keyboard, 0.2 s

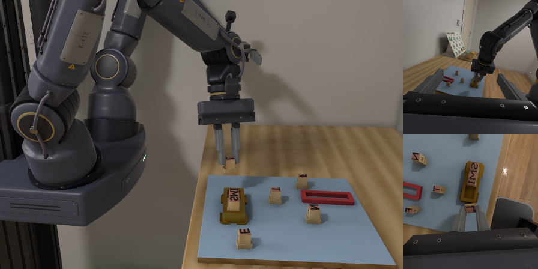R 54 341 810, 6 96 -29, -98 0 -21, 19. L 85 178 1069, 14 7 -99, -99 -8 -15, 110. Base. Camera 1236, 0 34 94, 100 0 0

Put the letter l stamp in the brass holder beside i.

R> d6 f10 s24 e11 x6
